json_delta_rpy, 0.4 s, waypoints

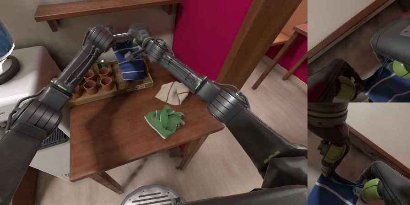R 756 -3 183, 72 27 -64, 61 20 77, 0, tips 16 40 124, 17 54 125, 7 45 63, -11 43 56, -22 42 51. L 742 84 171, 47 -2 -88, -88 -11 -46, 0, tips 15 -41 123, 17 -55 125, 6 -45 63, -10 -43 56, -22 -42 51. Base. Head -8 52. Camera 99 -10 535, 61 -9 -79, -14 -99 0

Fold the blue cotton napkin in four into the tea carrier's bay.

{"right": {"position": {"x": 28.5, "y": 4.9, "z": -26.9}, "rotation": {"roll": 0.5, "pitch": -2.3, "yaw": -0.1}, "thumb": {"thumb_x": 1.1, "thumb_y": 11.6, "thumb_z": -4.1}, "index": {"index_x": 1.8, "index_y": -11.9, "index_z": -4.9}, "middle": {"middle_x": 0.0, "middle_y": 0.0, "middle_z": -0.2}, "ring": {"ring_x": -0.2, "ring_y": 0.3, "ring_z": -0.2}, "little": {"little_x": 0.5, "little_y": 0.6, "little_z": 0.6}}, "left": {"position": {"x": 27.5, "y": 5.9, "z": -29.4}, "rotation": {"roll": 0.2, "pitch": -2.0, "yaw": 0.0}, "thumb": {"thumb_x": 1.4, "thumb_y": -11.5, "thumb_z": -3.8}, "index": {"index_x": 1.2, "index_y": 10.5, "index_z": -4.2}, "middle": {"middle_x": 0.0, "middle_y": 0.0, "middle_z": -0.2}, "ring": {"ring_x": -0.5, "ring_y": 0.6, "ring_z": 0.7}, "little": {"little_x": 0.4, "little_y": 0.0, "little_z": -0.1}}, "base": {"forward": -0.1, "left": 0.1, "turn_left": 0.0}, "head": {"pan": -0.1, "tilt": -0.1}}
